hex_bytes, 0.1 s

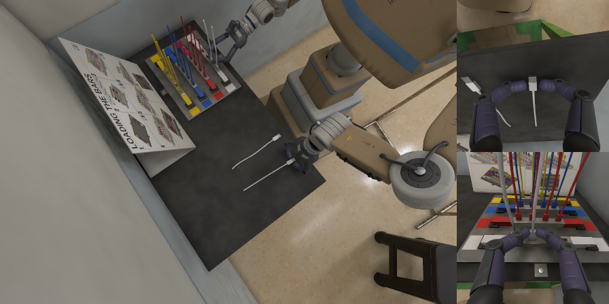R -55 806 572, -76 40 -51, -56 -1 83, 7, tips 0 -12 145, 0 11 146. L 228 859 185, -19 97 -12, 51 0 -86, 18, tips 0 18 130, 0 -17 130. Base. Camera 860, 0 97 25, 100 0 0

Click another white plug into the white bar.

7E67FF80B800800800FFF8008008008008008007FC801807800800800EEC800800800800800800800800800
